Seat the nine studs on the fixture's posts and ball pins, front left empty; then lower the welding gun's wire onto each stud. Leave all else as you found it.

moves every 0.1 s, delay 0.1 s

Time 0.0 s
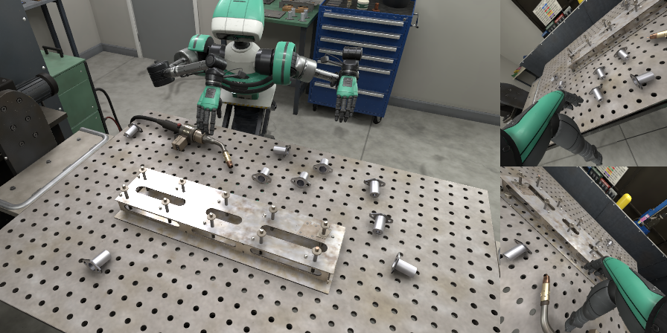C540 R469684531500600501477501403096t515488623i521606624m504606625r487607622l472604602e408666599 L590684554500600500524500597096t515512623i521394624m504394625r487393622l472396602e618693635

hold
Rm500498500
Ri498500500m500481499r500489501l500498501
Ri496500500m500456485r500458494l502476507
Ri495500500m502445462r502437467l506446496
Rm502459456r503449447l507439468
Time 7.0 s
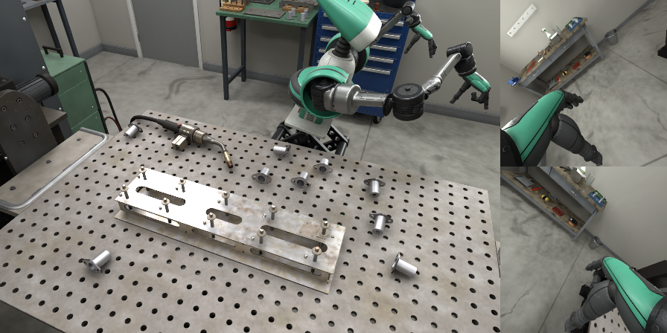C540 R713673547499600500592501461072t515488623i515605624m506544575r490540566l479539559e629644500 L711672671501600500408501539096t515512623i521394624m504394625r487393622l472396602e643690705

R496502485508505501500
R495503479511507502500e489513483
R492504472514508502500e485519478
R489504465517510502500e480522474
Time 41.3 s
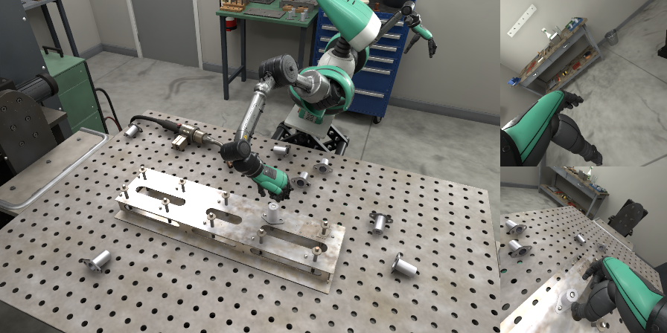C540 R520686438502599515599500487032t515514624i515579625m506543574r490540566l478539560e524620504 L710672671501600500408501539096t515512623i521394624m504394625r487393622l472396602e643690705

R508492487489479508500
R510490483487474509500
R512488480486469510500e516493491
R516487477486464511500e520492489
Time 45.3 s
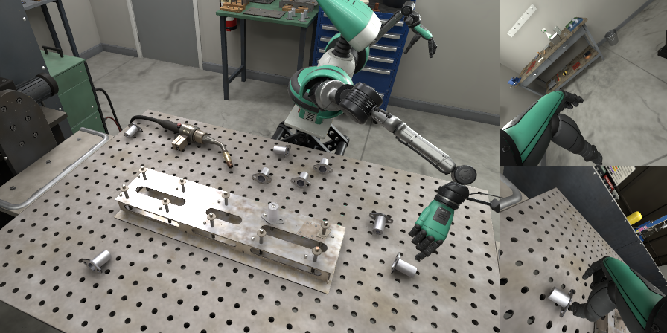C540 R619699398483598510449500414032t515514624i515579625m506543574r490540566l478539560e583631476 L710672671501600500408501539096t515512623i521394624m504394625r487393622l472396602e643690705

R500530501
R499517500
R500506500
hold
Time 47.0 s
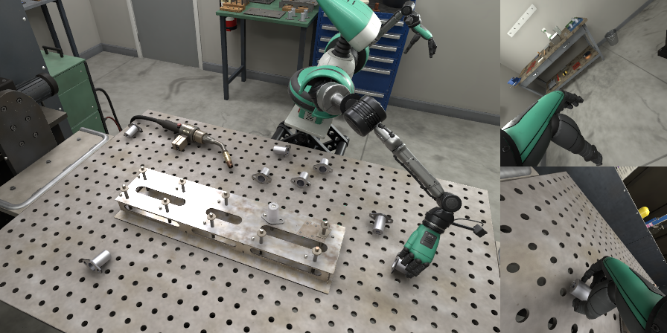C540 R619722399483598510449500414021t515522624i515571626m506543574r490540566l478539560e587640474 L710672671501600500408501539096t515512623i521394624m504394625r487393622l472396602e643690705

Rt500504500i500500499
Rt500501500i500498500
R499500500501500500500t500510497i501488497m500500499r500500499l501500499
Rt502520494i503477493m500500497r500500497l501500497
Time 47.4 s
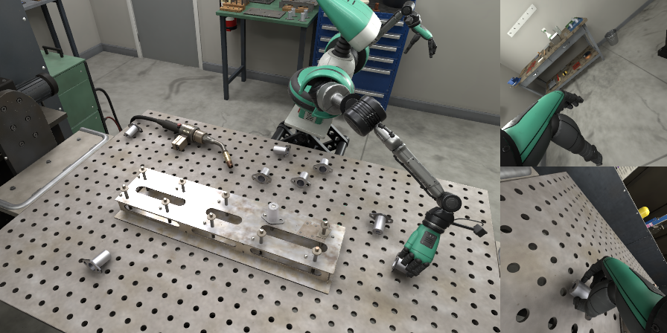C540 R620722399483598510449500414017t515525625i515570625m506543574r490540566l478539560e587640474 L710672671501600500408501539096t515512623i521394624m504394625r487393622l472396602e643690705

R500500501t502527491i504472490m500500497
R500499501m500500497r500500497l501500497
R500495501497501497500t503527491i505473490m500500497r500500497l501501497
R500491502493503493500m500500497e482489500
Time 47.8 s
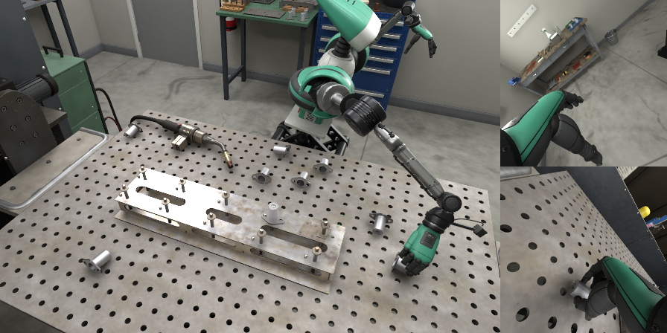C540 R620722399483598511449501414014t515526624i515566625m506543571r490540563l479539557e587640474 L710672671501600500408501539096t515512623i521394624m504394625r487393622l472396602e643690705

R500488503490505490500m500500497r500500497l500500498e476486501
R500486504488506488500m500500497r500501497l500500498e475485502
R500486504487506487500e475487502
R501488504488506487500m500500497r500501498l500501498
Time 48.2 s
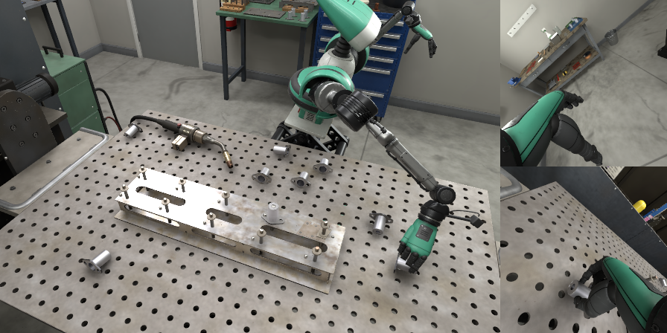C540 R620718400496600498443496418013t515526624i518565625m506543567r490540559l479540554e579635474 L710672671501600500408501539096t515512623i521394624m504394625r487393622l472396602e643690705

R501490504488506488500
R500491504488507488500
R500493504488507488500t505527490m500501499r500501499l500501499
R501495504488506487500
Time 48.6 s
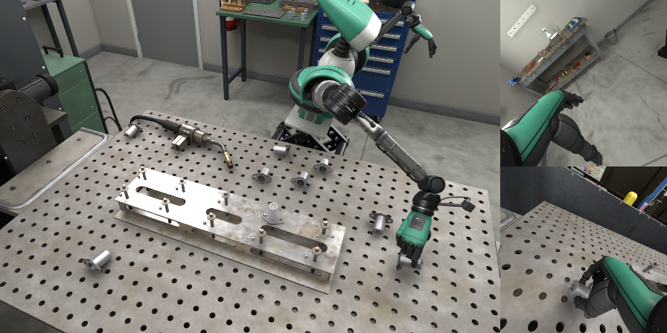C540 R621714400512597480435493424013t514526624i518565625m506543564r490541557l478541552e570631476 L710672671501600500408501539096t515512623i521394624m504394625r487393622l472396602e643690705

R501497504487506487500
R500497504487507487500m500501499r500501499
R500497504487507487500
R501498504487507487500
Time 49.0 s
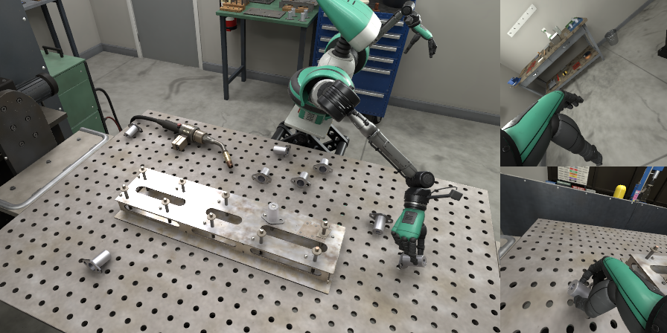C540 R621712401527588461427492432013t515527624i518565625m506545563r490542556l478541551e566629477 L710672671501600500408501539096t515512623i521394624m504394625r487393622l472396602e643690705

R501501503487507487500
R501504503488506487500t505527491
R501505504488506487500
R501505503488506487500
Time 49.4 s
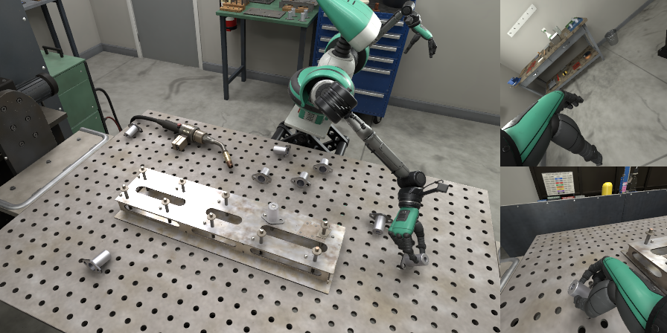C540 R622712402537573443420494440014t515527624i518565625m506545563r490543556l478541551e564631476 L710672671501600500408501539096t515512623i521394624m504394625r487393622l472396602e643690705

R501507503488506488500
R501509503490505490500
R501509502493504493500t505527490
R501508501495503495500t504521493i501481493
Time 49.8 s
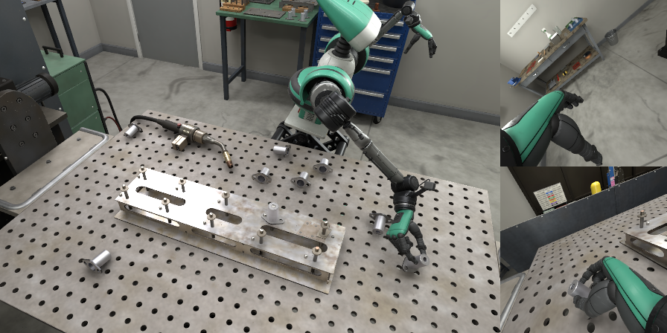C540 R623715402543555428414499448014t516526624i518565625m506545563r490543556l478541551e565639473 L710672671501600500408501539096t515512623i521394624m504394625r487393622l472396602e643690705

R500505501497501497500t502507498i500493498
R500502501t499500500i500501500
Rt499499500
Rt499498500i500501500
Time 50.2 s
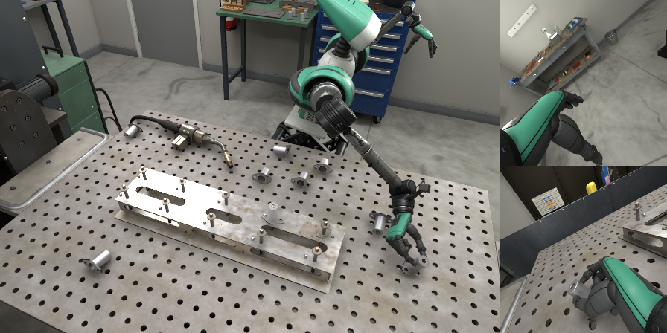C540 R623716402543551425414500450016t517525624i518567625m506545563r490543556l478541551e565640472 L710672671501600500408501539096t515512623i521394624m504394625r487393622l472396602e643690705

Rt500498500i501501500
Rt499494500i500506500m500499502r500499501l500499501
Rt499490500i499513500m500499505r500497503l500499504
Ri498511500m500500506r500498506l500499503
